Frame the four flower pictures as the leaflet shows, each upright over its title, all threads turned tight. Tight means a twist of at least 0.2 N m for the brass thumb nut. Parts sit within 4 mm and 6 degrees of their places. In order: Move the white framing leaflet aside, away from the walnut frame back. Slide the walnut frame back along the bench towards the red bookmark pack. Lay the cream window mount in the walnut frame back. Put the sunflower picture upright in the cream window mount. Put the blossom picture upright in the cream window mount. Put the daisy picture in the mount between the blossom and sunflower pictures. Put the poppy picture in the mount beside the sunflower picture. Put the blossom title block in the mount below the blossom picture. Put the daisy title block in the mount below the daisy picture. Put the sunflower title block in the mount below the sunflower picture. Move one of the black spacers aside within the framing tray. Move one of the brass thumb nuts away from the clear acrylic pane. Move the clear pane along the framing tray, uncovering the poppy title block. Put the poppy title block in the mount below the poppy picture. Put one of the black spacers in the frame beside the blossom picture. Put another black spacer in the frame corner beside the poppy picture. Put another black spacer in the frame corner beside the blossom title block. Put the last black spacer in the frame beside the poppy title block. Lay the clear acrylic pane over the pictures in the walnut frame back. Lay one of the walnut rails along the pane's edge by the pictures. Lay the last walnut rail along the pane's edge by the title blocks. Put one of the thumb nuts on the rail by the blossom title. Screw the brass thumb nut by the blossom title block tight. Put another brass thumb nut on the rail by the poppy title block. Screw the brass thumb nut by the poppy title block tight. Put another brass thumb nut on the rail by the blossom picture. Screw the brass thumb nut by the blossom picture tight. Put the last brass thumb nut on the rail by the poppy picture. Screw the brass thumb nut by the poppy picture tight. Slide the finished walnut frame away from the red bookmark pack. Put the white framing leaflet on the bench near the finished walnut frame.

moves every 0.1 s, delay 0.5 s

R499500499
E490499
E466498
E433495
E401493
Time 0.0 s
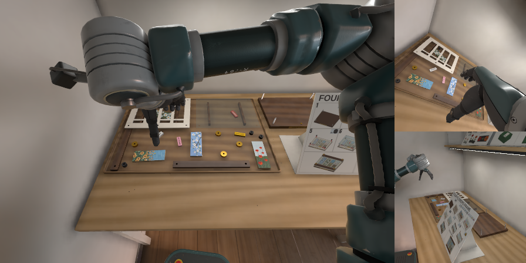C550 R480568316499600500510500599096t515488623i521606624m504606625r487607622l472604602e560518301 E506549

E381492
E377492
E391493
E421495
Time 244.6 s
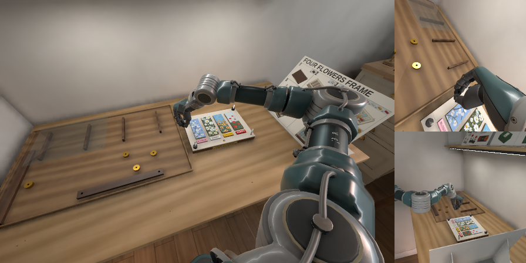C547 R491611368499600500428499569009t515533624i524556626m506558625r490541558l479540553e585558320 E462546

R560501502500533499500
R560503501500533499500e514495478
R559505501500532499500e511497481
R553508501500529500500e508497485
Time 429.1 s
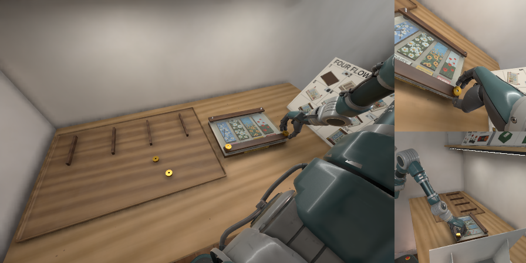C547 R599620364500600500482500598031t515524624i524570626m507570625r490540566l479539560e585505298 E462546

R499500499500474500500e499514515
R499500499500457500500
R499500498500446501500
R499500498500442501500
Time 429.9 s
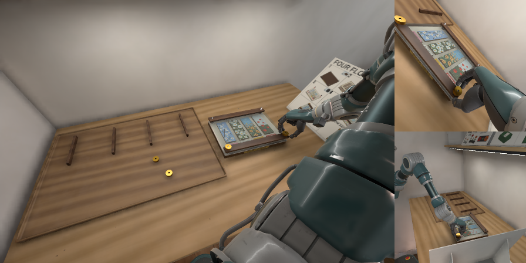C547 R599620364501600500433500575031t515524624i524570626m507570625r490540566l479539560e584511306 E462546

R501499498500441500500
R499499498500442500500t500501500i500498500m500499500
R498500498500458500500t500505500i500494500m500495500
R498499498500481500500i500494500
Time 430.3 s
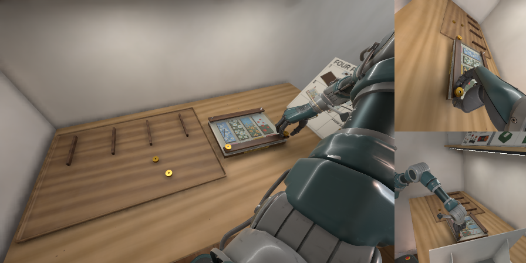C547 R598621363500600501400500496031t515524624i524570626m507570625r490540566l479539560e587525312 E462546

Rt500505500i500493500m500495500
Rt500499500m500495500
Rt500503499i499498499m500499500
Rt501508498i499498499m500498499r500501498l500500498
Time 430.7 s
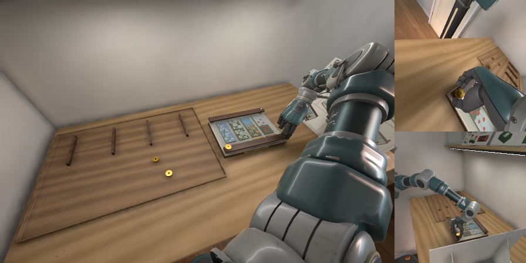C547 R599621363500600500439500421030t515524624i524569626m507569625r490540566l479539560e583535319 E462546

Rt501511497i499497498m499498498r500500497l501500497
R499499497500501500500m499497498r500500497
R498499497500518500500t501510497i500497499m500495498r500500497l501501497e504506498
R498499497500541500500t501511497i500497499m500494498r500500497
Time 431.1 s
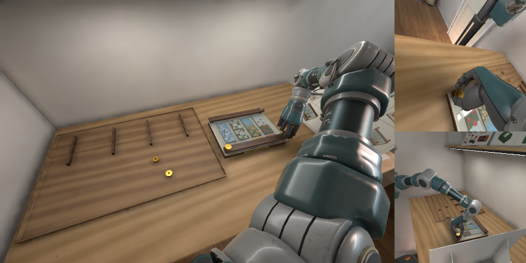C547 R598621363500600500453500412020t515527625i524561626m507563626r490540566l479539560e581535320 E462546

R498499497500556500500t500513497i499496499r500500497l500500498
R498499498500559500500m500493498r500500497l500500498
R498499499501560500500l500500498e508475484
R499499500501560499500i499495499r499501497l500501498
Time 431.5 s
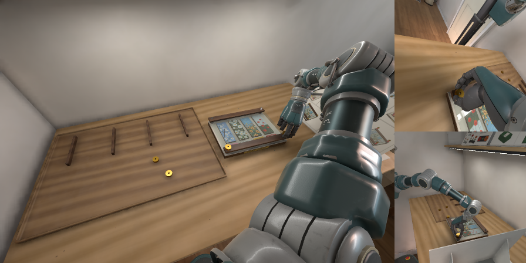C547 R598621363500600500450500413017t515529624i523559624m506564625r491540563l479539557e581535320 E462546

R500499500500560499500t501511497m499492497l500501498
R501500501501560500500
R502500501501560499500
R503500501501559499500i499494498r500502499l500501499e495472483
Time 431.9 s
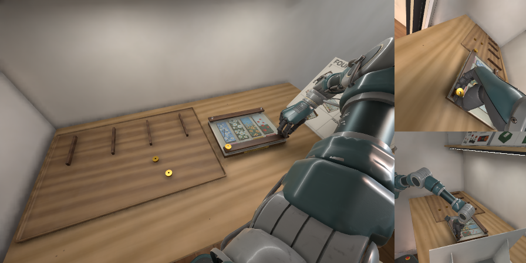C547 R598621363500600500403500476016t515531624i523559624m507564625r491540559l479540554e587532314 E462546

R504500501500546498500
R504500500500529498500
R503500500500518499500t498509497i499492497
R503500499500515499500
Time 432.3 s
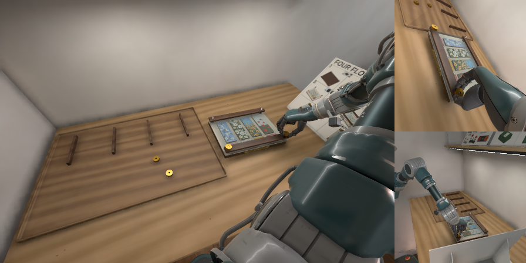C547 R598621364499600500414499551016t516531624i523560625m506564625r490541557l479541552e587516307 E462546

R503500499500514498500
R503500499500514498500
R504500499501514498500t497510497
R504500499500514498500
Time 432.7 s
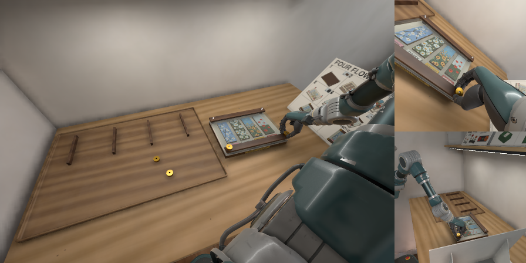C547 R598621364499600500469500595016t517532624i524561625m506565625r490543556l478542551e587507300 E462546

R503500498500512499500
R502500499500508499500e540534461
R501501499500507499500
R501501499500507498500
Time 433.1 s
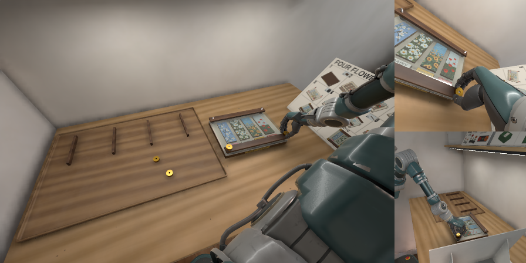C547 R599621364499600500491500600016t517531624i525560625m506564625r490543556l478542551e589506295 E462546

R501500499500507498500t497509498m500491497
R502500499500507498500
R502501499500507498500
R502501499500507498500
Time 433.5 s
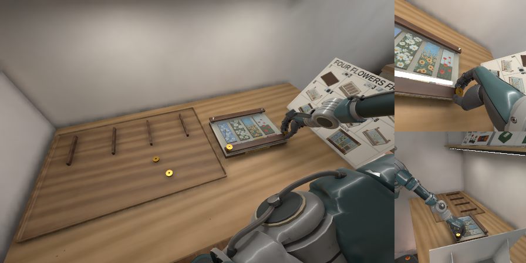C547 R598621364498600500508500600016t516532624i525560625m506565625r490543556l478542551e603515280 E462546

R502500499500507499500
R502500499500507499500
R502501499500507499500
R502501499500507499500t500510497i498494498
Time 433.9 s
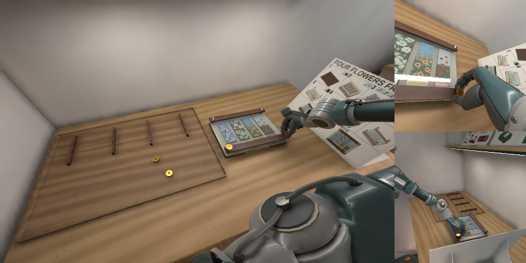C547 R598621364499600500519500598016t515531624i524559625m507565625r490543556l478542551e608521276 E462546

R502500499500506499500
R502500499500507498500
R502500499500507498500
R502500498500517499500
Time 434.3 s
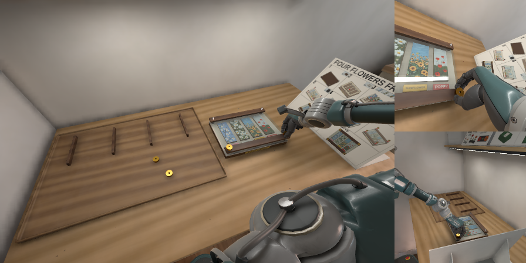C547 R598621364499600500531500595016t514531624i524559624m507565625r490543556l478542551e609524275 E462546

R502501498499537499500
R502501499499553499500
R501501499499559498500
R501501499499560498500
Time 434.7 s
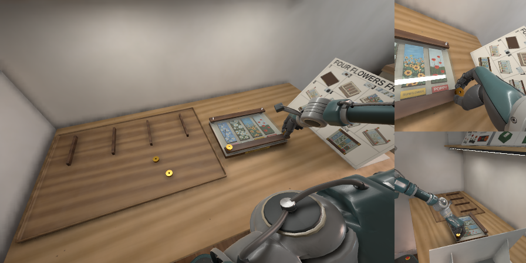C547 R598621364499600500540500592016t515531624i524559625m507565625r490543556l478542551e610526275 E462546

R500500498499559499500
R499500498500559499500
R498500498500560499500
R497500498499549499500t500506498i499497499m500495498
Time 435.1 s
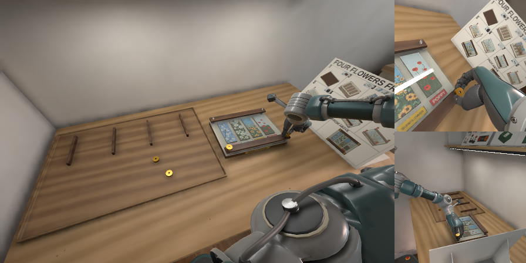C547 R599621364499600500585501553016t515531624i524560625m507565625r490543556l478542551e609531281 E462546

R497500498499525500500t500501500i500499500m500499500
R497500499500507500500t500499500i500501500m500501500
Rt499499500i500501500m500502500
Rt499498500i500501500m500502500
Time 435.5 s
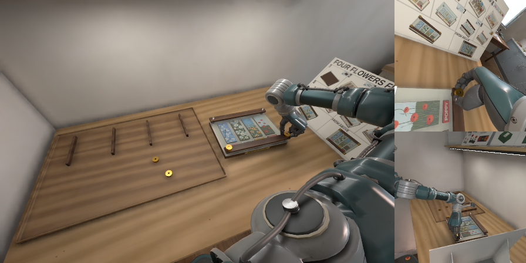C547 R599621363500600501595500468016t515531624i524559624m507564625r490543556l478542551e604543296 E462546

R498500501t499498500i499501500m500503500
Rt500496500i499506500m500504500r500498502l500499501
Rt500496500i499507500m499503500r500498506l501498505
Ri499506500r500500505l500499504
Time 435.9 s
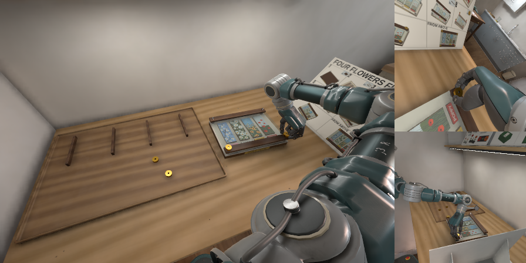C547 R599621362501600500578499438019t516529624i524561625m507565626r490543556l478542551e601549303 E462546

Ri500502500r500500503l501498504
Rr500500502l501498503
Ri500499500r500500502l501499503
Ri500499500r500500502
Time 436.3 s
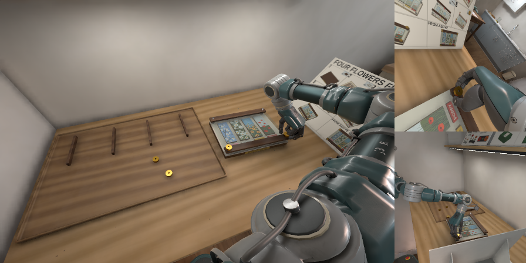C547 R598621363500600500579499438027t515526624i524567625m507569625r490541557l478541552e601549303 E462546

Rr500500502
Rr500500502l500500501
Rl500500501
R500499499500498500500r500499501
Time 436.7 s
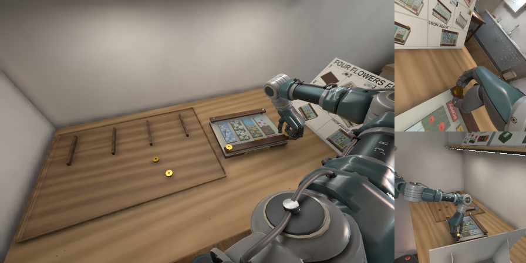C547 R598621363500600500579500438031t515524624i524570625m506570626r490541563l479538558e601549303 E462546

R502498497500480501500
R504497495500458501500
R503496494500447500500
R501498497501444500500
R500499499500444501500e511473466
R500500499500445501500
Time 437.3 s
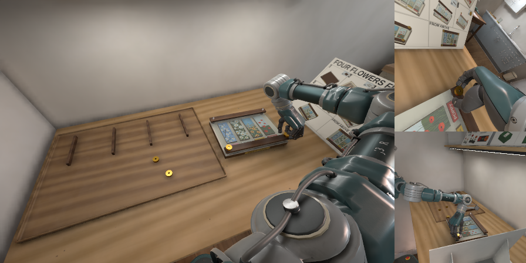C547 R599621363500600500581500442031t515524624i524570625m506570626r490540566l479539559e601549303 E462546

R499500499501445501500
R499499499501445501500
R499499499501448501500
R500499499501451501500
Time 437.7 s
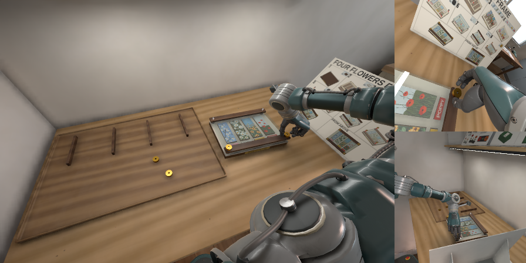C547 R600621362500600500599500516031t515524624i524570625m506570626r490540566l479539559e606538292 E462546

R501499500501461501500
R501498501501476501500e488481511
R500499501501486501500
R501499501501490500500e491491513
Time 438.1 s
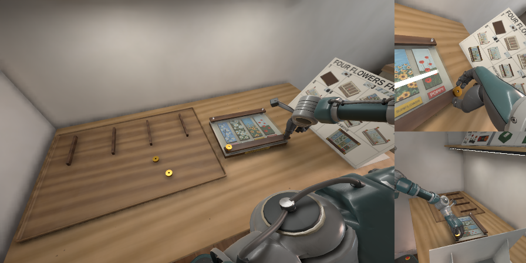C547 R599621362500600499556501583031t515524624i524570625m506570626r490540566l479539559e609527278 E462546

R501499501501490499500
R499499499501489500500
R497501498500488500500
R497501499500488500500
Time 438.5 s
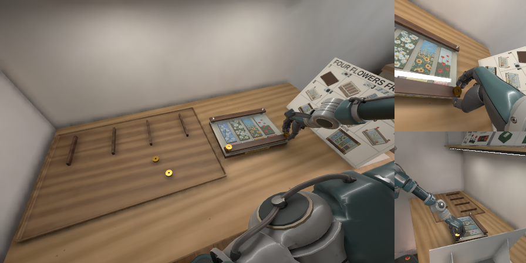C547 R600620362500600499510501600031t515524624i524570625m506570626r490540566l479539559e605517277 E462546

R497500499500489500500e512526488
R498499499500489500500
R498499499500484499500
R499499500500477500500
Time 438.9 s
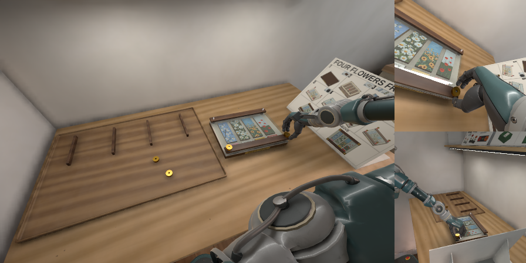C547 R600620363500600500494500600031t515524624i524570625m506570626r490540566l479539559e606519276 E462546

R498500500500471500500
R498500500500467500500
R498499500500459500500e499531520
R498499500500450500500
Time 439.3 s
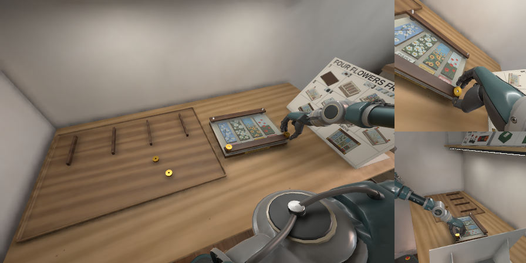C547 R600620362500600500477500597031t515524624i524570625m506570626r490540566l479539559e612529269 E462546

R498499500500445500500
R499499500500444499500
R499499499500444499500
R499500498499444499500e472498557
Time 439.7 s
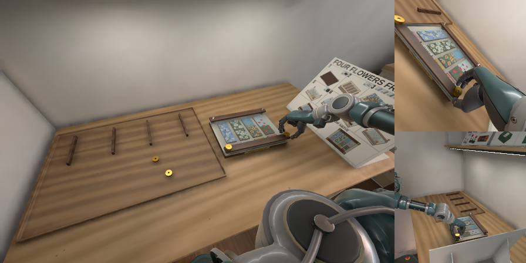C547 R600620362500600500443500582031t515524624i524570625m506570626r490540566l479539559e615546266 E462546

R499502498499444499500
R499504498499446499500t500502500i500498500m500497500
R499504498499465499500t500505500i500495500m500494500
R500501498499486499500i500495500
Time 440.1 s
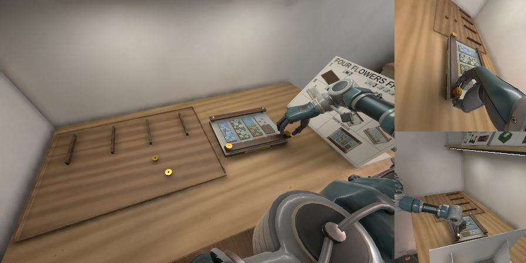C547 R599619362500600501402500520031t515524624i524570625m506570626r490540566l479539559e612554282 E462546

Rt500504500i500495500m500494500
Rt500502500i500495500m500494500
Rt500499500i500495500m500499500
Rt500505499i500498499m500496498
